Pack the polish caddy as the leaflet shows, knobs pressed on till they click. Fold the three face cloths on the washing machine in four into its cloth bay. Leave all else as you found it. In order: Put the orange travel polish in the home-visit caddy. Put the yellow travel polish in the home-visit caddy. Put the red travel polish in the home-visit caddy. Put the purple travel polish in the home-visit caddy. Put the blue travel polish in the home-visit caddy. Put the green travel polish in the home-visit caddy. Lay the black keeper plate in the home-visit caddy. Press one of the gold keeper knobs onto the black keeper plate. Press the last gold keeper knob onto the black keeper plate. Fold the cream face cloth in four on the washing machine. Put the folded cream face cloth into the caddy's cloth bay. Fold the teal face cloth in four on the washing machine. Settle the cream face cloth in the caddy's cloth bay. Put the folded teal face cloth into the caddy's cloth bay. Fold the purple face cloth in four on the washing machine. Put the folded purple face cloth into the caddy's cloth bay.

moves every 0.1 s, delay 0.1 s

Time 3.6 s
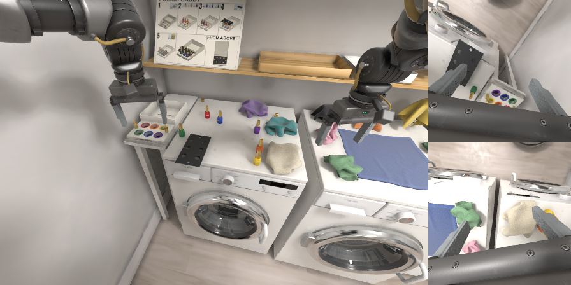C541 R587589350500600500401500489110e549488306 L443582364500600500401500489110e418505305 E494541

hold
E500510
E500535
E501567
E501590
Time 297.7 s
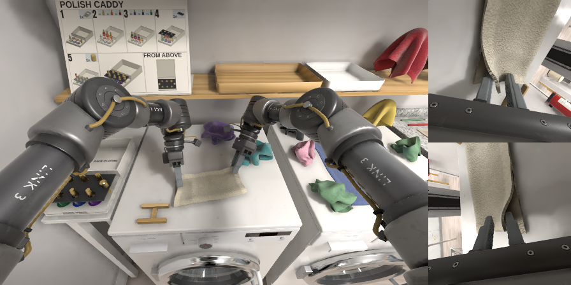C541 R514635359462570440479557580022e555556333 L465637346510582444521443420022e442547324 E497541

R502500501 L497500499
R506499503501500500500 L493500499
R510498504 L489499498
R512497504502500500500 L487498497501500501500
R514495504504500501500 L486495496504499500500
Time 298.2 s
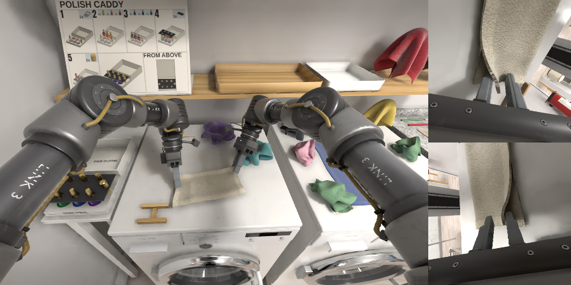C541 R516635360462571440478556580022e556555333 L463637345510582444521443420022e440546324 E497541

R517491504507500502500 L484491495508498500500e458487499
R518486502510500503500 L483486494511497498500
R516482501513500503500 L485482494514497497500
R513479499514500503500 L491479494516497496500
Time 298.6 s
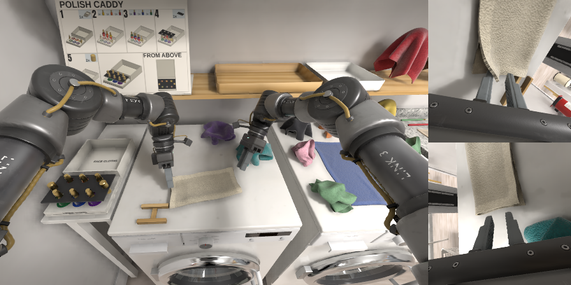C541 R522632361460574446477549584022e565549332 L457634343512587452523451416022e424541324 E497541

R510477497514500503500 L497477494517497495500
R507476494514500504500 L501475494517496494500
R505475493514500504500 L503474493516496493500
R504472491514500504500 L504473491516497492500
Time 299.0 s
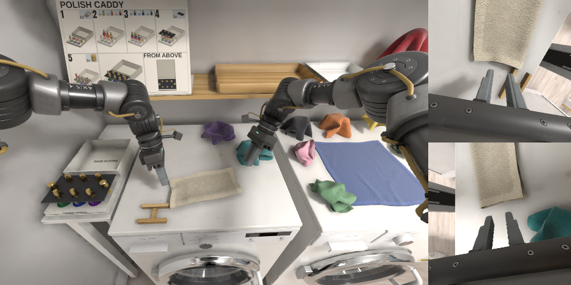C541 R526623361457582462475530592022e582537329 L455626342519595474525470408022e401533317 E497541

R504470489514500504500 L504471489517498491500
R503475490511500503500 L504475491514498492500
L503486494508499495500
R500497499
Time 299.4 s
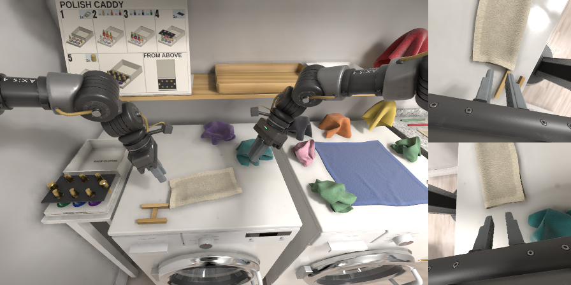C541 R528612357452585477474511596022e597528322 L457615338530595496526488404022e386528309 E497541

hold
hold
hold
hold
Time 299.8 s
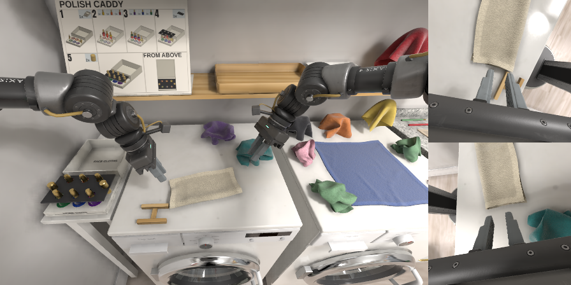C541 R528612356452585478474510596022e598527320 L457614337532595498526490404022e384528307 E497541

R500499498
L500500500
R501500500
hold
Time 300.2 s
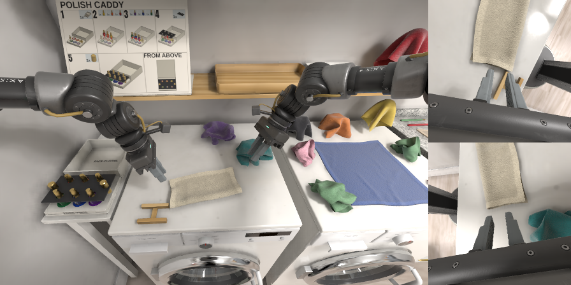C541 R528612356452585478474510596022e598527321 L457614337532595498526490404022e384528308 E497541

hold
hold
L505503501500493501503
L511506503500485501507
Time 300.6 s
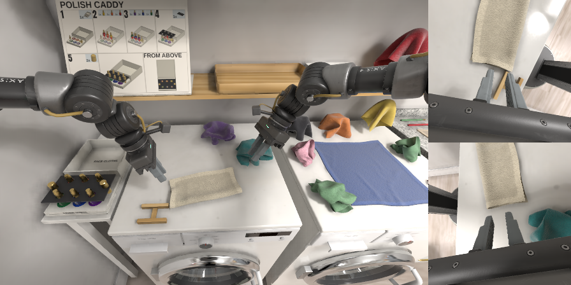C541 R528612356452585478474510596022e598527321 L457614337531595498526490404022e384528308 E497541

L514508504500481501500
L514508504501481501506
L513508504501481501500
L513508504501481501503
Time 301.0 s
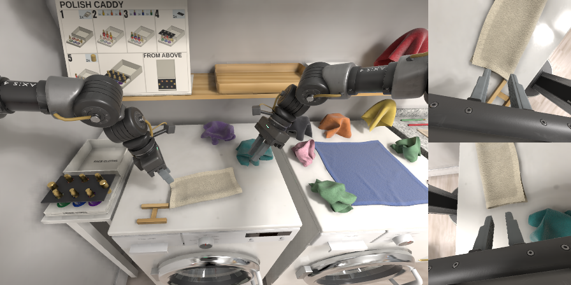C541 R528612356452585478474510596022e598527321 L461617339530595505547490412032e388530310 E497541

L513508504500481502500
L514508504500482502503e520499509
L514508504501482501500
L513508504501481501503
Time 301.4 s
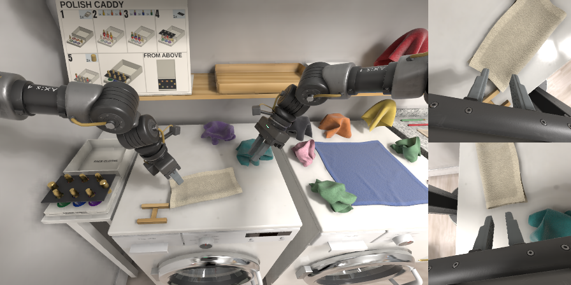C541 R528612356452585478474510596022e598527321 L467620340525596513568492427038e395531314 E497541

L513508503501481501500
L512508504500481502503
L513508504500481501500
L513508504501481501504
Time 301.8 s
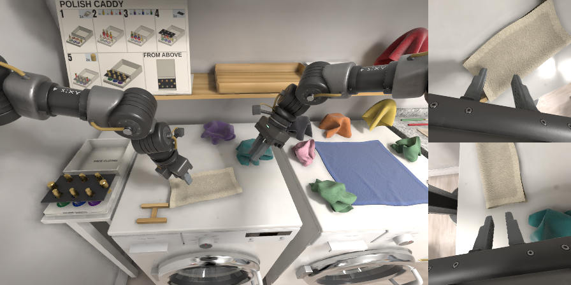C541 R528611356452585478474510596022e598527321 L472623342519596520584494447044e403532318 E497541

L513507503501481501500
L512507503501481502503
L512508503500481502500
L513508503500481501503
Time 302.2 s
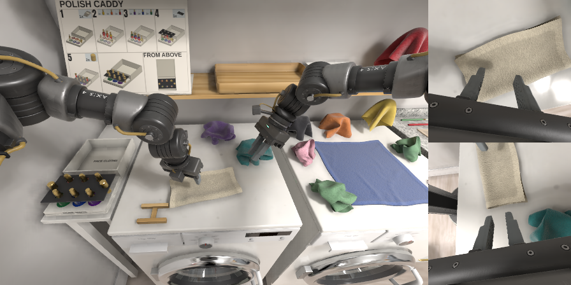C541 R528611356452585478474510596022e598527321 L477626344512596524596496471051e414534321 E497541

L513508503501481501500
L513508503501482501503e531502503
L512508502501482502500e531504503
L512507502500481502503e531505502
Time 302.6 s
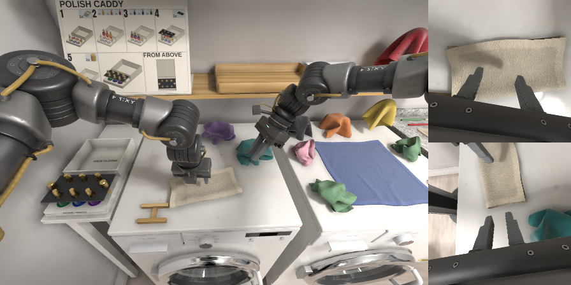C541 R528611356452585478474510596022e598527321 L482629345504596527600497497057e425536323 E497541

L512508502500481502500e530506501
L511508503501482501500e530502499
L508510501501489501500e521501499
L504511500500495500500e513500499
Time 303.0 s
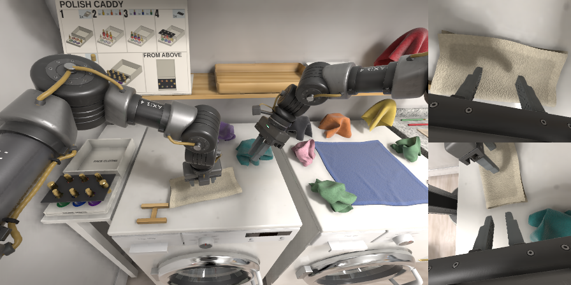C541 R528611356452585478474510596022e598527321 L487633346494596527598500522060e437538323 E497541

L500512500
L499511500
L499508500
hold
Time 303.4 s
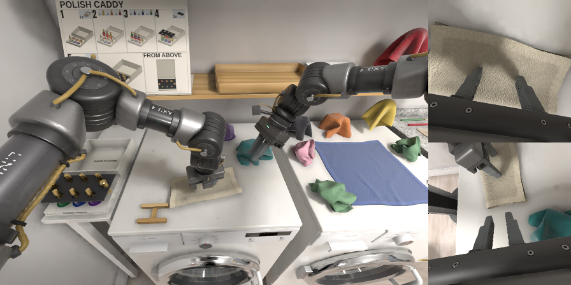C541 R528611356452585478474510596022e598527321 L488637346493596527596500526060e441539323 E497541

hold
hold
hold
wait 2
L500500501
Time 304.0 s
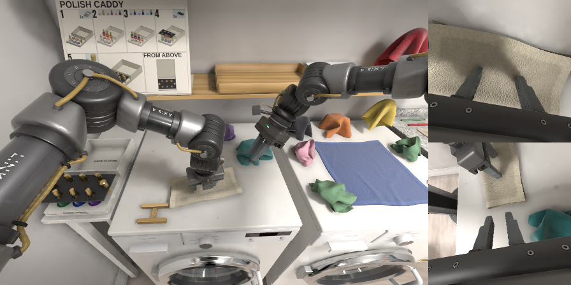C541 R528611356452585478474510596022e598527321 L488638346493596527597500526060e441540323 E497541

hold
hold
hold
L500502500
L500504500
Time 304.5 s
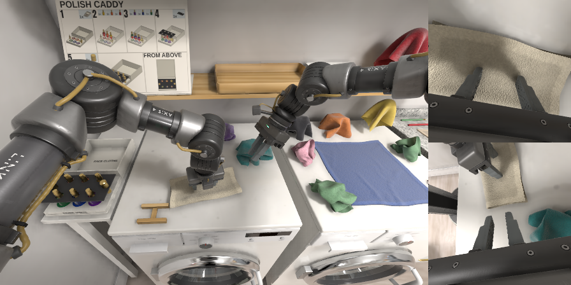C541 R528611356452585478474510596022e598527321 L488638346493596527597500526060e441540323 E497541

L500505500
L500505500
hold
hold
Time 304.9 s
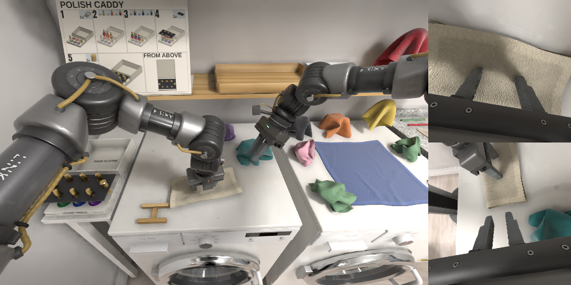C541 R528611356452585478474510596022e598527321 L488639347493596527597500526060e441541324 E497541

hold
L500504500500500500494
hold
L500504500500500500494
hold
L500504500500500500493
hold
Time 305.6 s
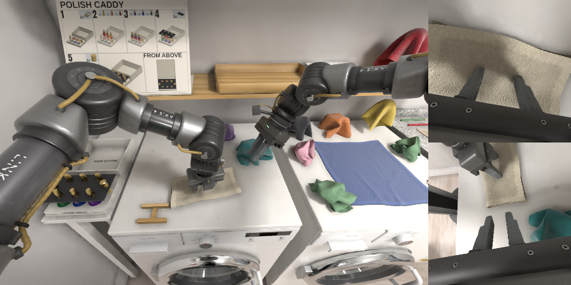C541 R528611356452585478474510596022e598527321 L488639347493596527596499526054e441541324 E497541

hold
L499504500
L499504500499500500494
hold
